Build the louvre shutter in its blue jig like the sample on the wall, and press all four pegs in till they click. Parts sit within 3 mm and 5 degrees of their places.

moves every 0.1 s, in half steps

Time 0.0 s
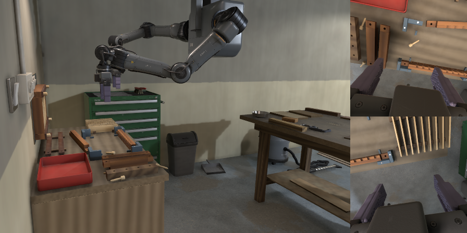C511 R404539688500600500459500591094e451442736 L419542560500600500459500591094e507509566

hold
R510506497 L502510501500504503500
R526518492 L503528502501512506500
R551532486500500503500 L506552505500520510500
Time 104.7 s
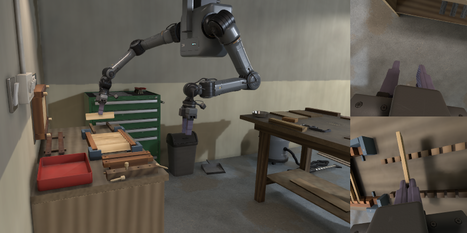C511 R373586692489593464461530587005e433471741 L516584567492599492461504592034e601519609

R543504392470500487500
R542502393470500487500e500528480
R540504395468500486500e499532474
R538510398470500487500e503540470
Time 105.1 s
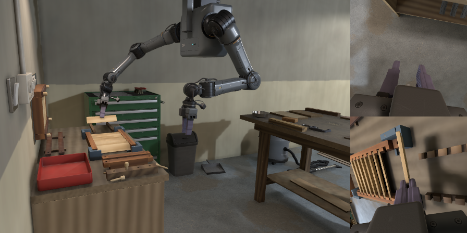C511 R384587665500580440466556576005e433478736 L516584567492599492461504592034e601519609

R535524411473500489500e505548464
R528534431479500491500
R517534458486500495500
R507526478492502497500
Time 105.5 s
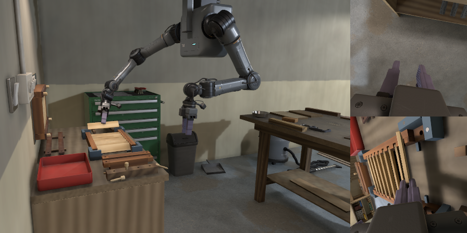C511 R390593649505569428471570565005e434488727 L516584567492599492461504592034e601520609

R503514492
R501504498
hold
hold
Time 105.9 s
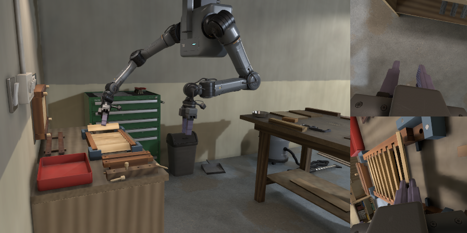C511 R390595649505569427472571565005e435490726 L516584567492599492461504592034e601520609

R502506494
R505514486
R509520479
R510526477502500501500
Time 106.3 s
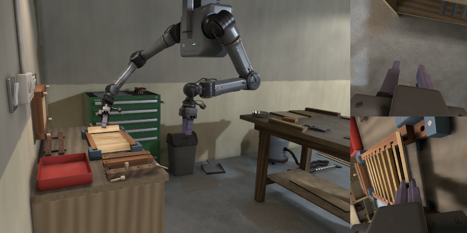C511 R391598646505569427472571565005e435493723 L516584567492599492461504592034e601520609

R512528474
R514530473
R509524479
R507518485
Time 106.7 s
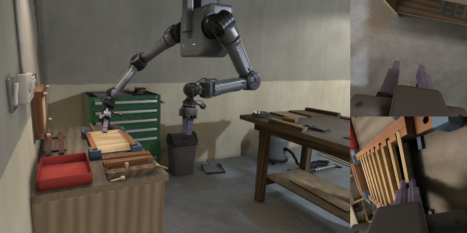C511 R394604640505569428471570565005e437497717 L516584567492599492461504592034e601520609

R503510492
hold
hold
R500500500500500500510
R500500500500500500509
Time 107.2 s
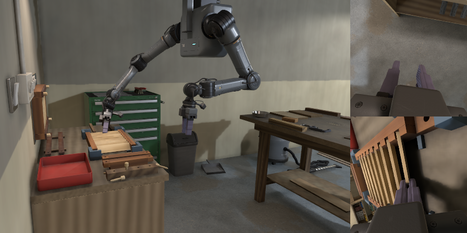C511 R394605639505569428471570565005e437498716 L516584567492599492461504592034e601520609

hold
hold
R500496503
R493482515
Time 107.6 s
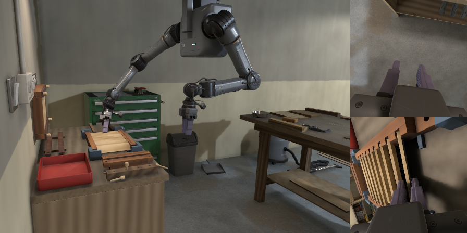C511 R395605639505569428471570565014e437498716 L516584567492599492461504592034e601520609

R488464526502500501500
R495442514506500505500
R511428486513502510537e480438553
R531446450519504517500e481450525
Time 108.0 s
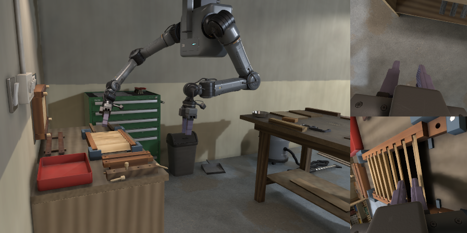C511 R395591640499574433468564570014e434488727 L516584568492599493461504592034e601519609

R546476427526504522500
R553490415527504524500
R551494413529504525500
R547496415529504525500e486508416
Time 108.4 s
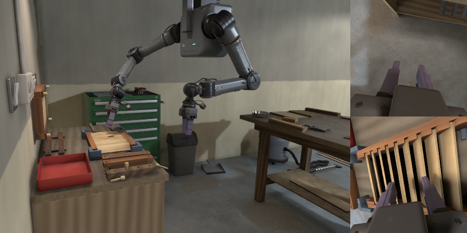C511 R406589621483585450461541582051e431486719 L516584567492599492461504592034e601520609

R547498415529506525500e490508399
R549498417529506525500e499514383
R549496417529506525500e512520376
R544500423526504522500e527524377
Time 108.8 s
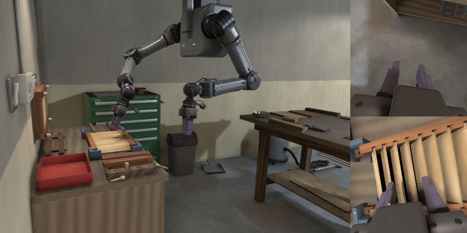C511 R417588602465589470459514590051e431489694 L516584567492599492461504592034e601520609

R538506434523504520500e536524387
R528510454517504513500
R519512472511502509500
R507508490
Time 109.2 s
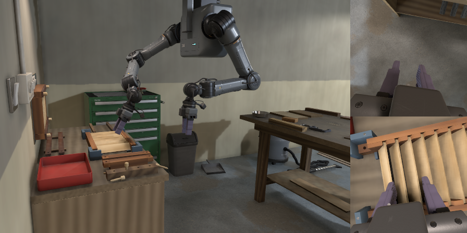C511 R423591593456588480460500592051e438494675 L516584567492599492461504592034e601520609

hold
hold
hold
B500501500
B500507500
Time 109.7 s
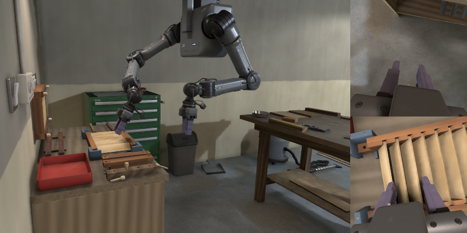C511 R423591593456588481460500592051e438494675 L516584567492599492461504592034e601520609

B500518499
R502500494 B500532499
B501544499
B501552498
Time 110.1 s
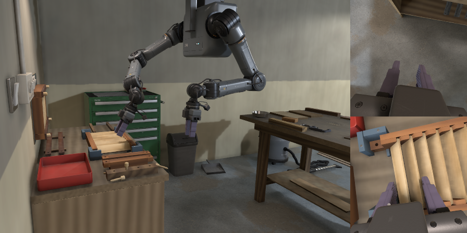C511 R428591582456588481460500592051e444494663 L521584556492599492461504592034e607520597

B501557497
B500560497
B500560498
B500557498
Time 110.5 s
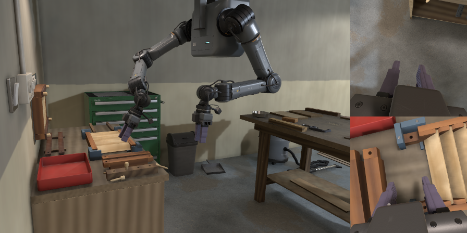C511 R437591562456588481461500592051e455494640 L530584535492599492462504592034e617520573

B501551498
B501542498
B500530499
B500518499
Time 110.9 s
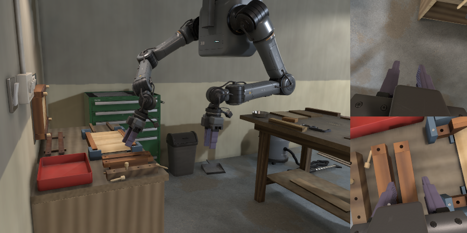C511 R446591541456588481461501592051e463494623 L539583513492599492462504593034e625520555

hold
hold
hold
hold
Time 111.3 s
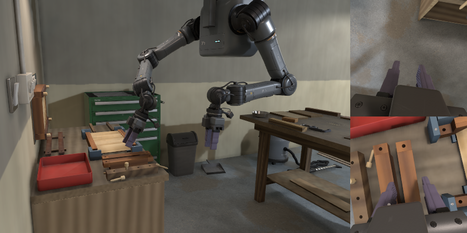C511 R446591541456588481461500592051e463494622 L539584513492599493462504593034e625520554

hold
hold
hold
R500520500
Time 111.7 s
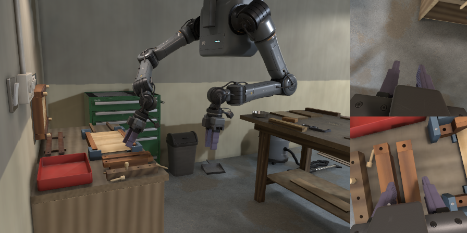C511 R446591541456588481461500592051e463494622 L540584513492599493462504593034e625520554

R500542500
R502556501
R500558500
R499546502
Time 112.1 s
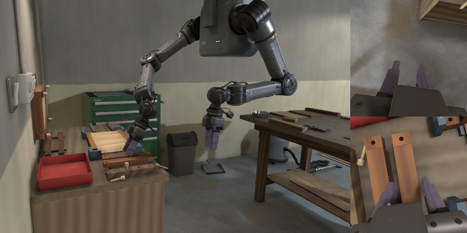C511 R446600541456588482462500592051e468499619 L540584513492599493462504593034e625520553

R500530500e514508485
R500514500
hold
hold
